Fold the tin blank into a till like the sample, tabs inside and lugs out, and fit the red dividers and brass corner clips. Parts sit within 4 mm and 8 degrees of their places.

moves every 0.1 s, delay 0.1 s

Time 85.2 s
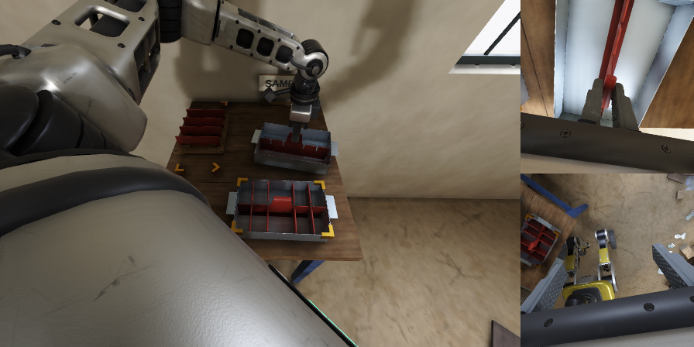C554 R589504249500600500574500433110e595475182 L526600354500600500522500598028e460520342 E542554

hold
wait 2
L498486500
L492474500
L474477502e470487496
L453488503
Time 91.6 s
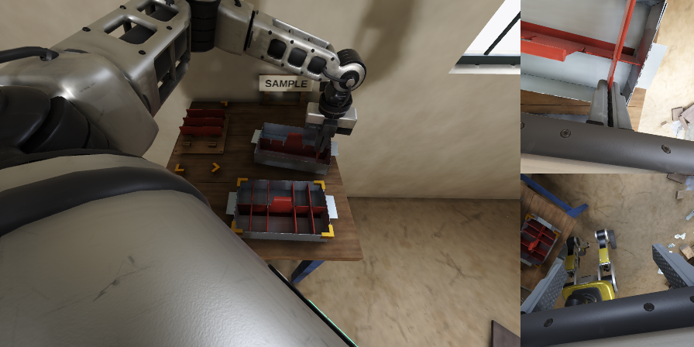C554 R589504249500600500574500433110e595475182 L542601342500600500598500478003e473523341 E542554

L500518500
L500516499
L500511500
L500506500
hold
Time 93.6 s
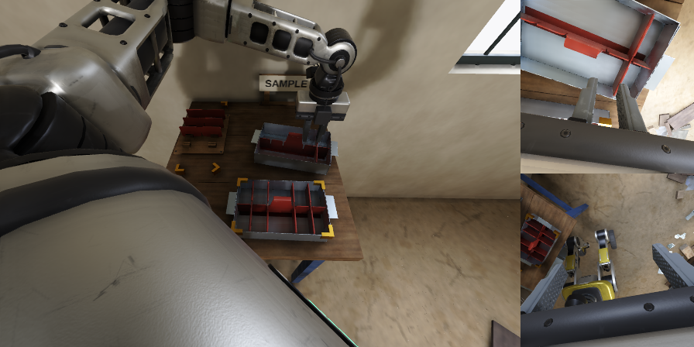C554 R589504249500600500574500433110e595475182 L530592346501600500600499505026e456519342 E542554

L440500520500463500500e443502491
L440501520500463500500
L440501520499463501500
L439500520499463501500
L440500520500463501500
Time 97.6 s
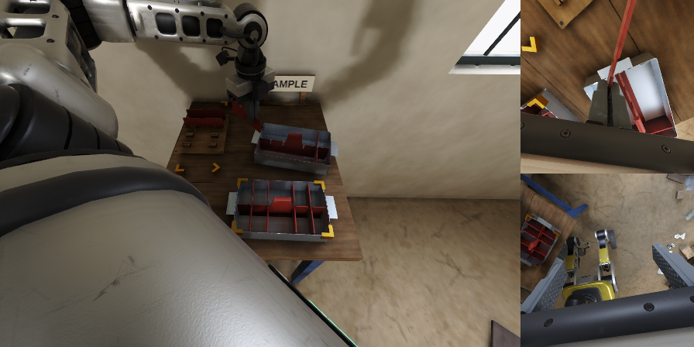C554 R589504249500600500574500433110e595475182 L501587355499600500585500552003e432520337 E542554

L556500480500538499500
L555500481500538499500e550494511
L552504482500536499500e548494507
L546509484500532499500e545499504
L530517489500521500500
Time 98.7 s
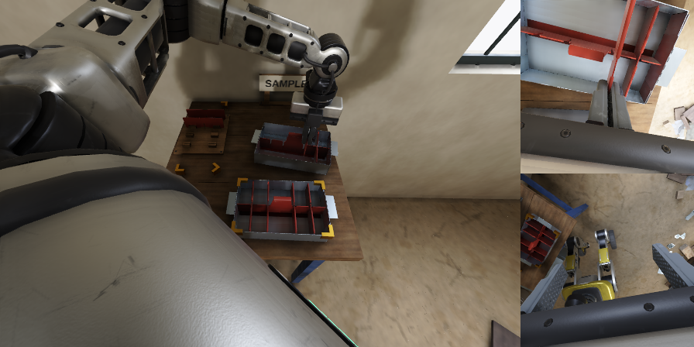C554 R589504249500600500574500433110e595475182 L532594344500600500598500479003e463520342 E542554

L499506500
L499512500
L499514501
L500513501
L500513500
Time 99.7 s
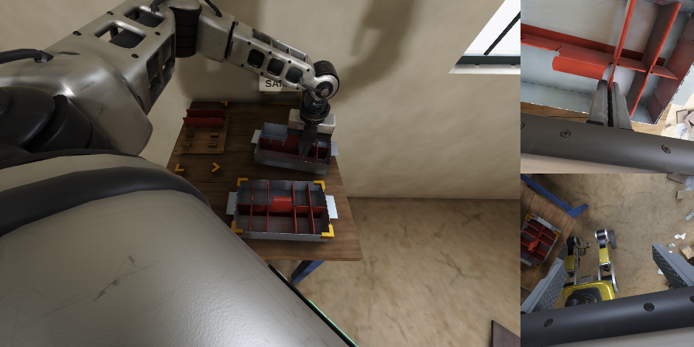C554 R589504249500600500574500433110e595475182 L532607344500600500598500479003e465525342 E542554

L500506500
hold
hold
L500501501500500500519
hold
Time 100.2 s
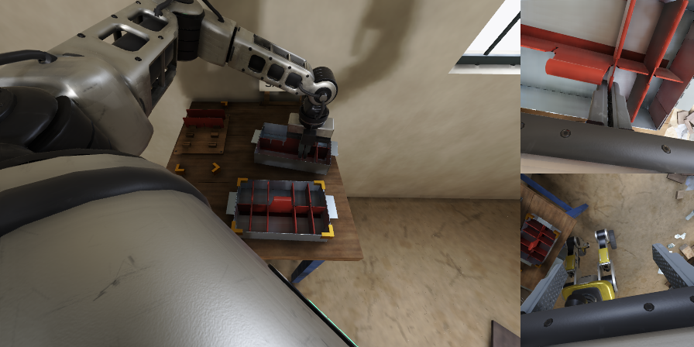C554 R589504249500600500574500433110e595475182 L532609344500600500598500479005e465527342 E542554

hold
hold
hold
hold
L500487500
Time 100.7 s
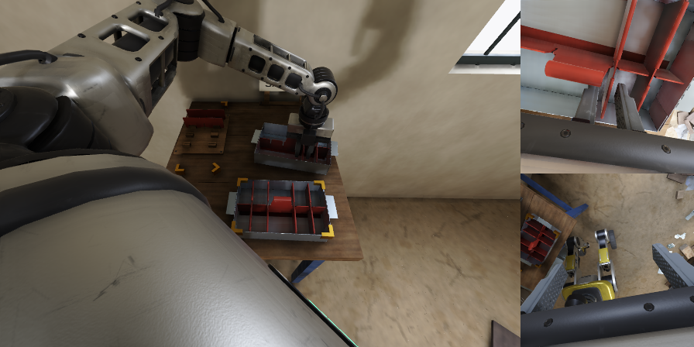C554 R589504249500600500574500433110e595475182 L532609344500600500598500479022e465527342 E542554

L498472500
L491460504500495500500
L482458509500487500504
L467471517500476500500e464485497
L453488524500468500500
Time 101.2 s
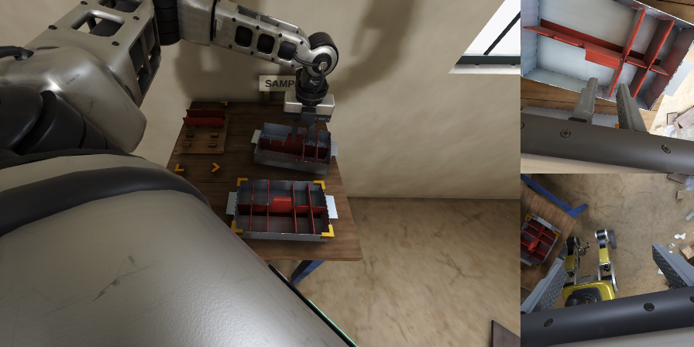C554 R589504249500600500574500433110e595475182 L527593347501600500600499491026e459521342 E542554

L447498527499463500500
L446501528499462500500
L446501527500462501500
L446501527500463501500
L447500527500463501500
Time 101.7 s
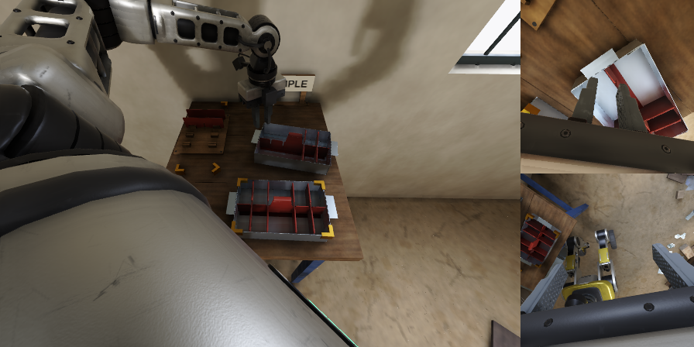C554 R589504249500600500574500433110e595475182 L496592363501600500579500562026e430522336 E542554

L447500528500462500500
L447500528500462500500
L446501527500463501500
L449502525500465501500
L455504523500469500500
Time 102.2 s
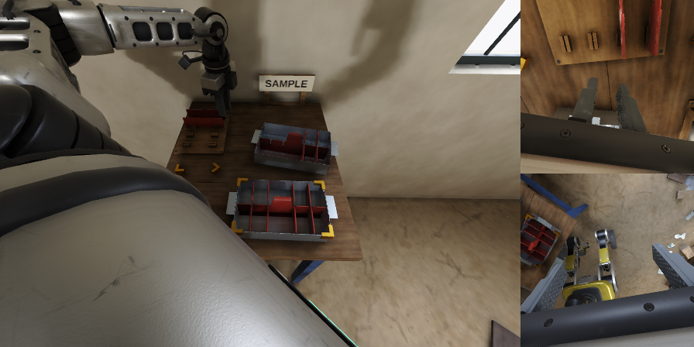C554 R589504249500600500574500433110e595475182 L468592377500600500522500598026e416526328 E542554

L469511516500479500500
L485517508500489501500
L495513503501496501500
L499505501
hold
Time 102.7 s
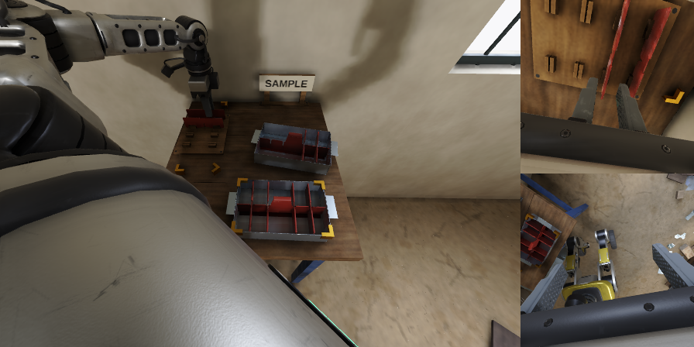C554 R589504249500600500574500433110e595475182 L459597381500600500500500600026e415527327 E542554

hold
L501511499
L502521499500501500500
L502524500e506500505
L501520500e505499505
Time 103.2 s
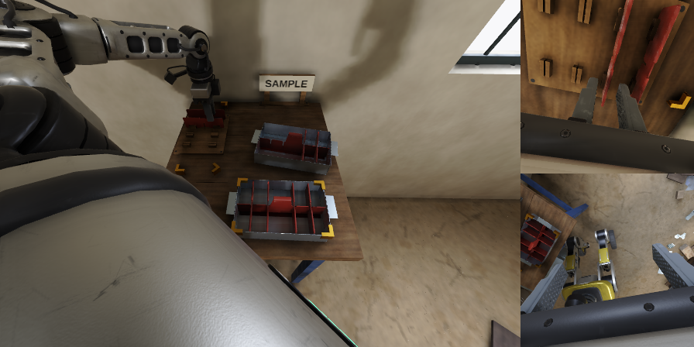C554 R589504249500600500574500433110e595475182 L459603381500600500501500600026e415527327 E542554

L500512500e503500503
Le500501501
hold
hold
hold
L500500500500500500474
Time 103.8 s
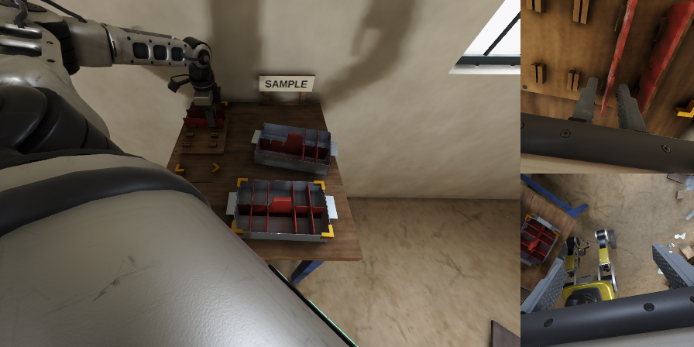C554 R589504249500600500574500433110e595475182 L459608381500600500502500600026e417527328 E542554

hold
hold
hold
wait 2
L500486500
L503472499500502500500
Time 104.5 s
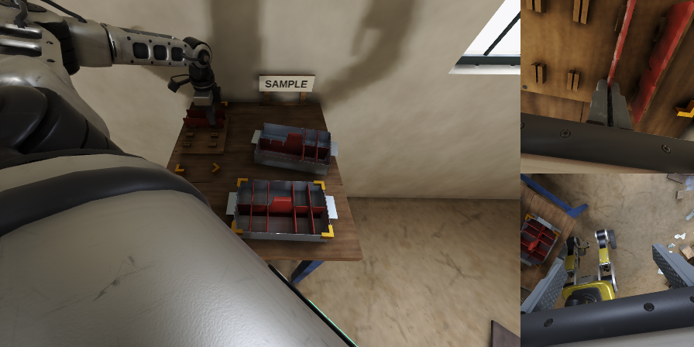C554 R589504249500600500574500433110e595475182 L459607381500600500502500600003e416527328 E542554

L514466492500512500500
L527471484500524500500
L537482478499533500500
L542494476499537500500
L544500474500539500500e518493511
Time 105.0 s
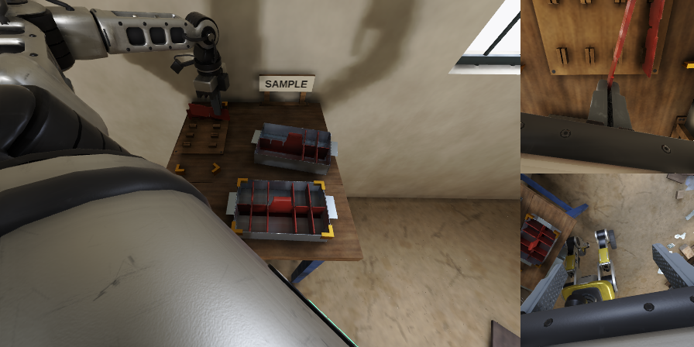C554 R589504249500600500574500433110e595475182 L469594375500600500532500595003e416526328 E542554

L544501474500539500500e520490512
L544499474500539500500e522493513
L544500474500539500500e527495514
L544500474500539500500
L544499474500539500500
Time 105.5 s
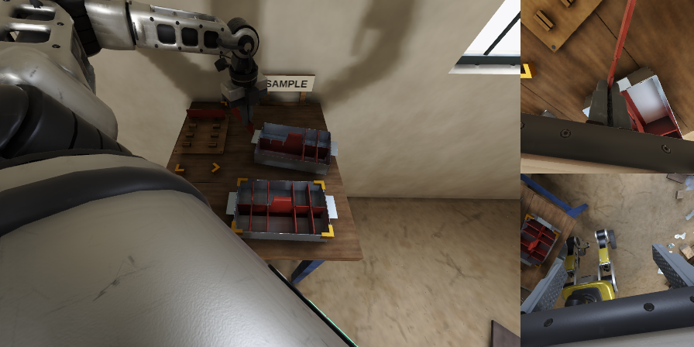C554 R589504249500600500574500433110e595475182 L495594360500600500590500544003e431522336 E542554

L543500475499538499500
L539501477499535499500
L531502481500527500500
L522502487500519500500
L511502493500510500500
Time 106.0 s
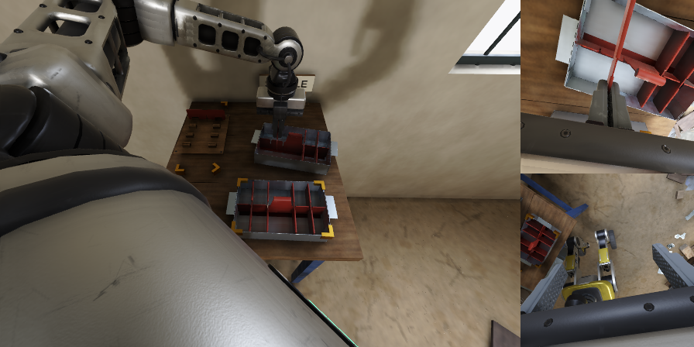C554 R589504249500600500574500433110e595475182 L514594349500600500599500488003e444521340 E542554

hold
hold
L500500501
L500501501
L500506501e500498500
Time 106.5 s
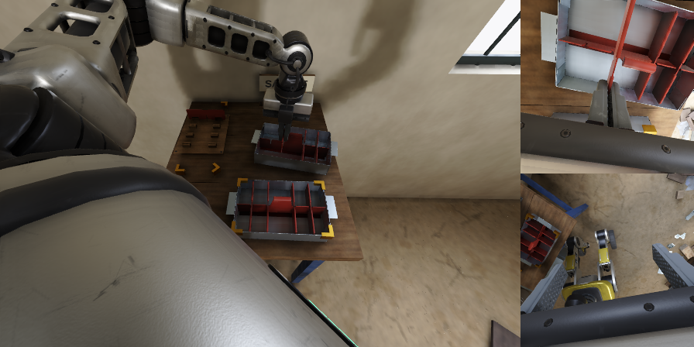C554 R589504249500600500574500433110e595475182 L517595348500600500598500479003e447521341 E542554

L499511501500501500500
L499513500
L499514500
L500514500
L500514500
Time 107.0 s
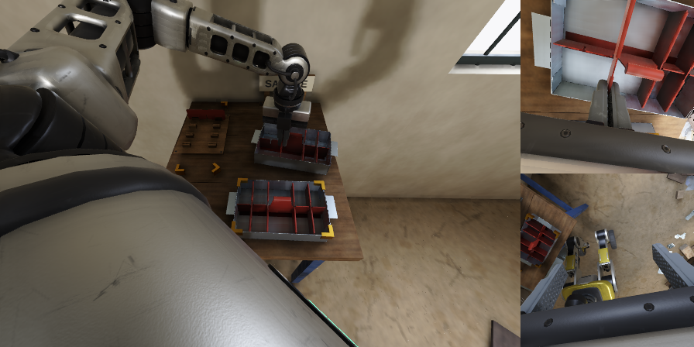C554 R589504249500600500574500433110e595475182 L516601348500600500598500478003e448522341 E542554

L500515500
L500517500
L500515500
L500512500
L500506500
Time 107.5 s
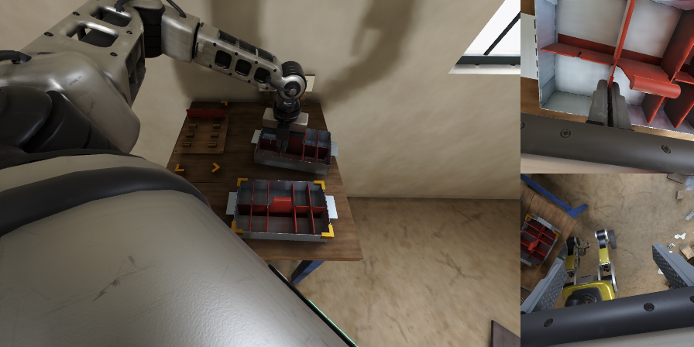C554 R589504249500600500574500433110e595475182 L516609348500600500598500478003e450526342 E542554

hold
hold
L499501500500500500519
hold
L500501500
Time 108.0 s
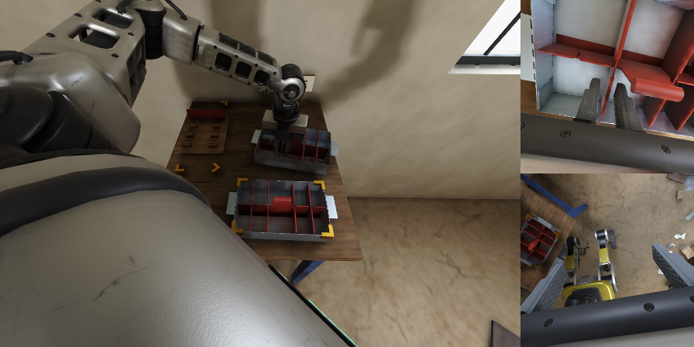C554 R589504249500600500574500433110e595475182 L516610348500600500598500478022e450526342 E542554

hold
hold
hold
L499486500500499500500
L496473503500496500504
L484472513500485500500
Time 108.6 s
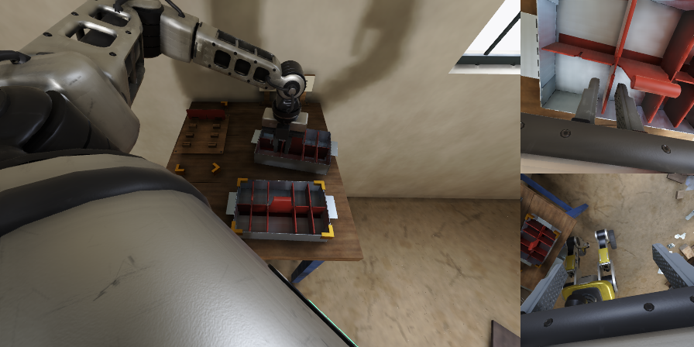C554 R589504249500600500574500433110e595475182 L516604348500600500598500480025e448524341 E542554

L470480524500473500500
L461489531500466500500e468495491
L458496534500463500500
L457499534500461500500
L456500534499461500500
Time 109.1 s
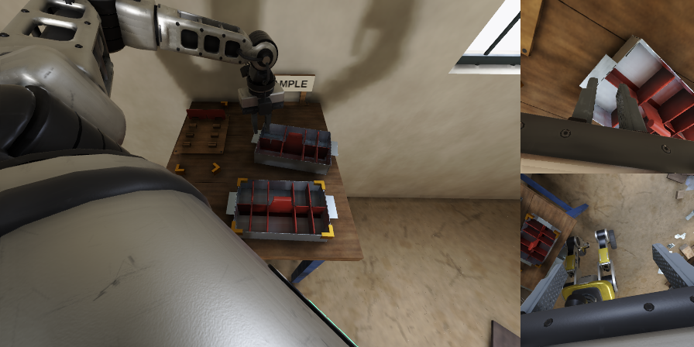C554 R589504249500600500574500433110e595475182 L499598362500600500594499533026e435522338 E542554

L457499534500461500500
L457499534500461501500
L457499534500462501500
L457499534500462500500
L459499533500463500500
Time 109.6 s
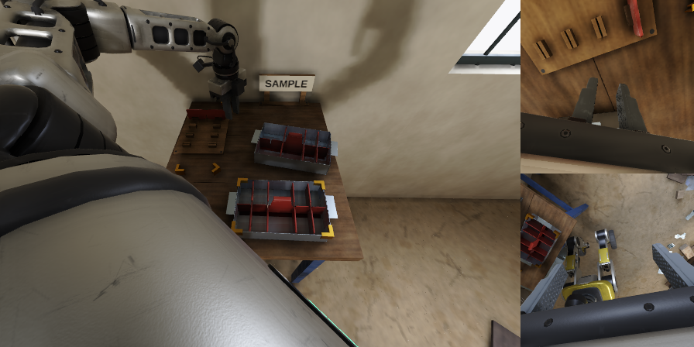C554 R589504249500600500574500433110e595475182 L476598380500600499549500587026e425525333 E542554

L462499530500466501500
L470500524501474501500
L479500517501482500500
L489499509501490500500e502497501
hold
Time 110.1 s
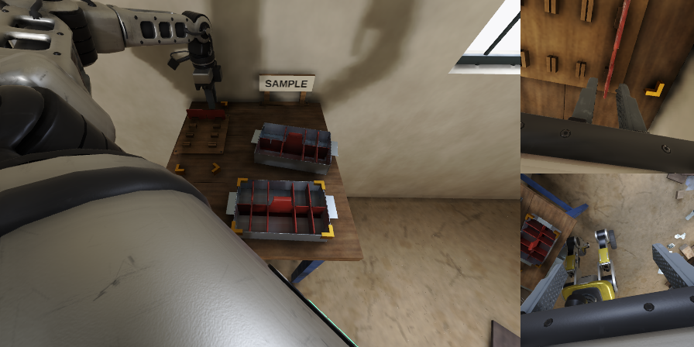C554 R589504249500600500574500433110e595475182 L459598393501600500501500600026e423526332 E542554

hold
hold
L501512500
L502522500500501500500
L501524500
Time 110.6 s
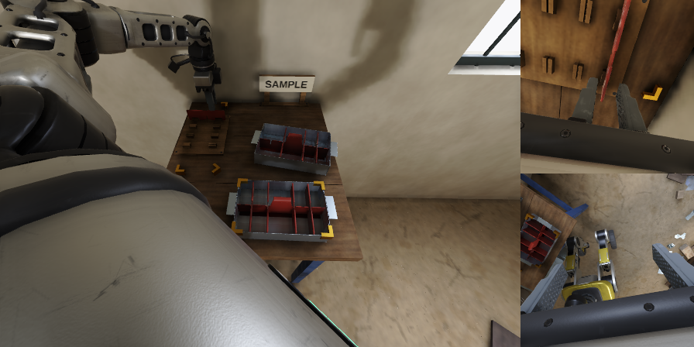C554 R589504249500600500574500433110e595475182 L460603393500600500501500600026e425526333 E542554

L501520500
L500512500
hold
hold
L500500499500500500474
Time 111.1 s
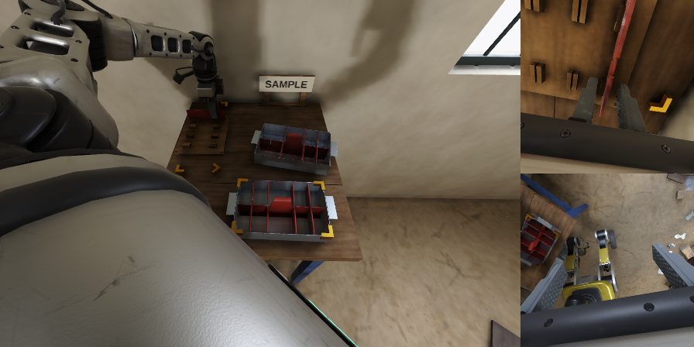C554 R589504249500600500574500433110e595475182 L460608393500600500502500600026e426528334 E542554

hold
L500500500
hold
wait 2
L501486500
L502472498500502500500
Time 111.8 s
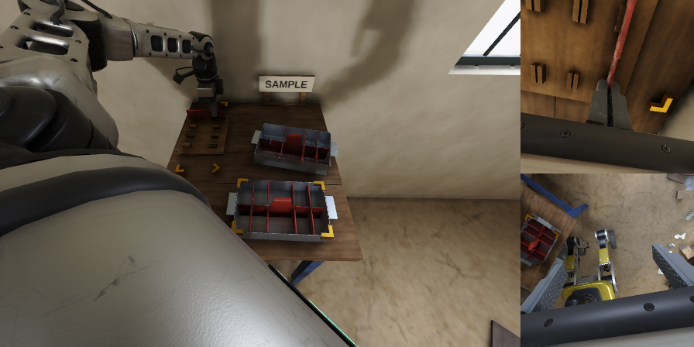C554 R589504249500600500574500433110e595475182 L460608393500600500502500600003e426527334 E542554

L511466490500512500500
L522471480500524500500
L531482473500533500500
L534493468499537500500
L536499467499539500500
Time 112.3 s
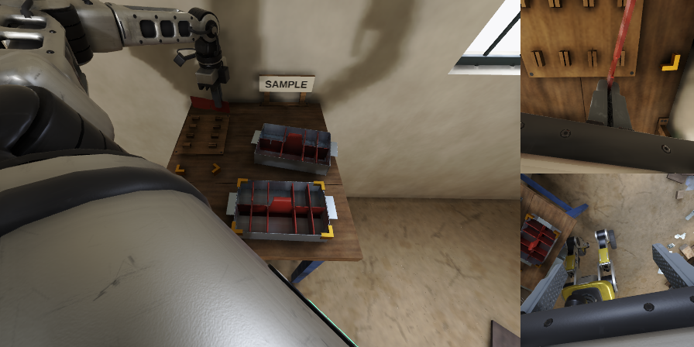C554 R589504249500600500574500433110e595475182 L470594384500600501538499592003e422525331 E542554

L537501467500539500500e507496503
L537501467500539500500e510493505
L537499466500539500500e513495507
L536499466499539500500
L536500467499539500500
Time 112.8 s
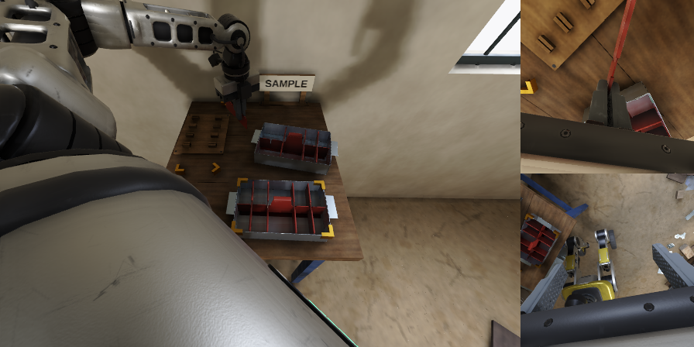C554 R589504249500600500574500433110e595475182 L489593366500600501590500543003e427522334 E542554

L535501468500537500500
L533501470500535500500
L526502476500528499500
L518502484499519499500
L509502492499510500500
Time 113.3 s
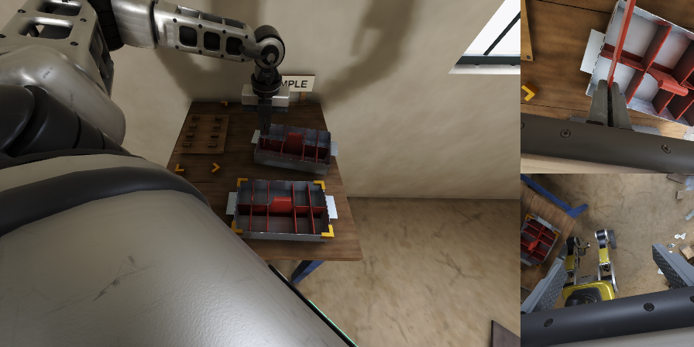C554 R589504249500600500574500433110e595475182 L505594351500600500599500484003e437522338 E542554

L503501497500503500500
hold
hold
L499506501e501497500
L499512501e503501501
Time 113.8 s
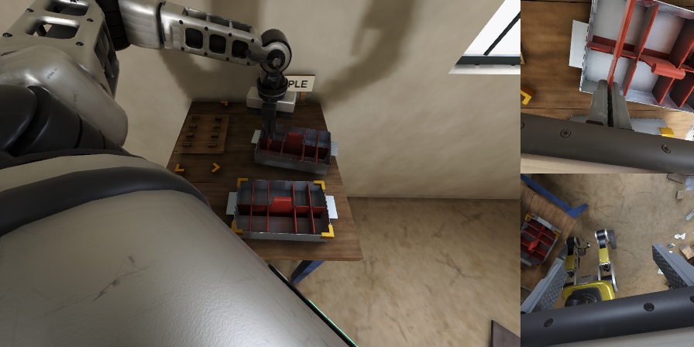C554 R589504249500600500574500433110e595475182 L507595350500600500598500479003e438522339 E542554

L499513500e503502501
L499513500e502505501
L500513500e503505501
L500514500
L501516500
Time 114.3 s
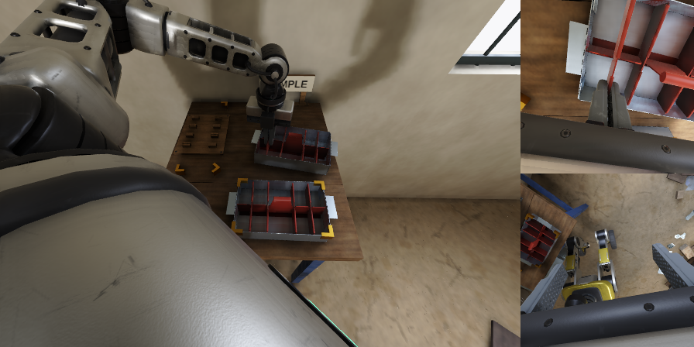C554 R589504249500600500574500433110e595475182 L507602350500600500598500479003e439523339 E542554

L500518500
L500515500
L500511500
L500506500
hold
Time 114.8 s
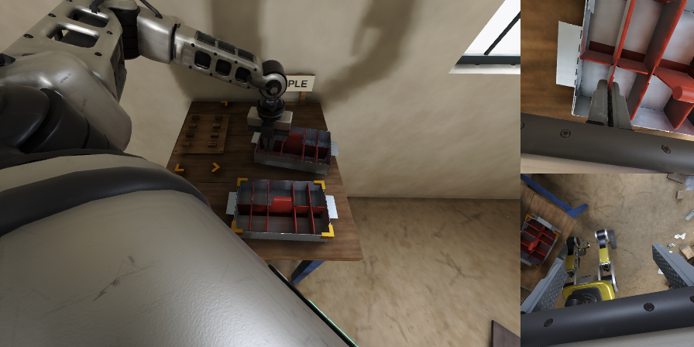C554 R589504249500600500574500433110e595475182 L507609350500600500598500479003e441525340 E542554

hold
L499501500500500500519
hold
hold
hold
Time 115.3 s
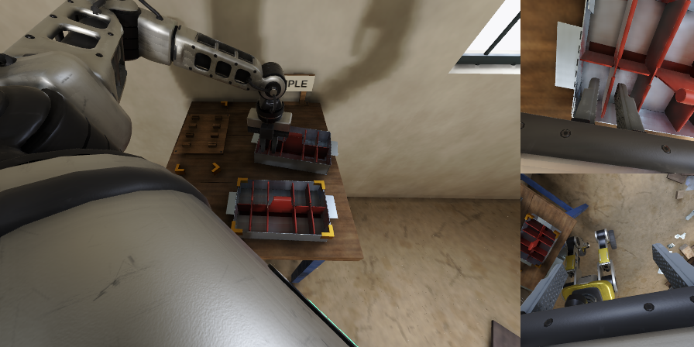C554 R589504249500600500574500433110e595475182 L507609350501600500598499479022e441526340 E542554

hold
hold
L500487500
L497475499500498500500
L484473495500488500500
